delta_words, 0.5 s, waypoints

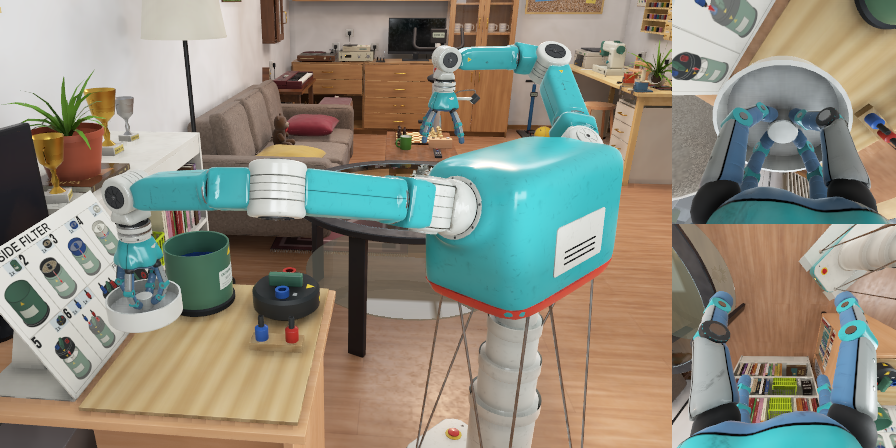R 304 366 1581, 0 100 0, -77 0 -64, 126, tips 0 -73 123, 72 0 123, 0 72 123, -72 0 123. L -369 527 928, -1 100 0, 17 0 99, 25, tips 0 16 122, 18 0 122, 0 -22 122, -20 0 122. Base. Camera 685, 0 38 93, 100 0 0

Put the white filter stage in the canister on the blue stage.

R right 0 tipaway 0m500500500 L right 18 up 56 away 108 tipaway 0 close 14t500468476i459500463m500543463r543500463 B499500501
